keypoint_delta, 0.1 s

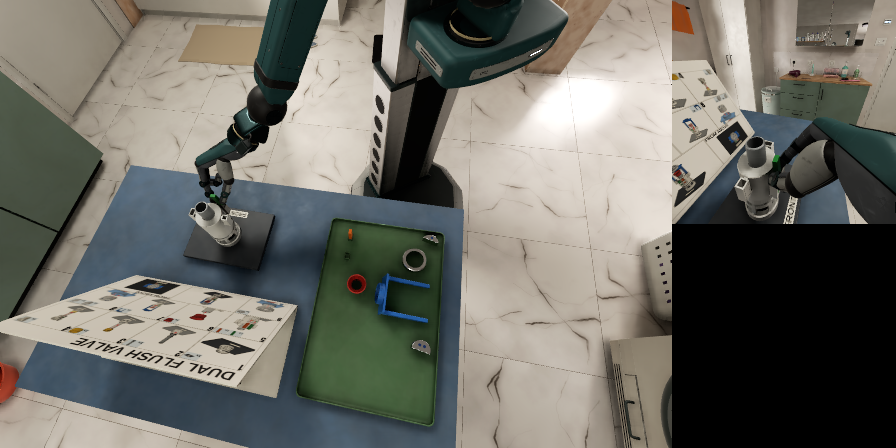R -308 590 330, -15 77 -62, -98 -1 22, 1, tips 15 34 124, 16 57 126, 6 44 70. Base. Camera 1582, -7 91 40, 100 7 0

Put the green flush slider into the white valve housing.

R507506506483487489492487488t500505500i501495498m500500500 B500500500
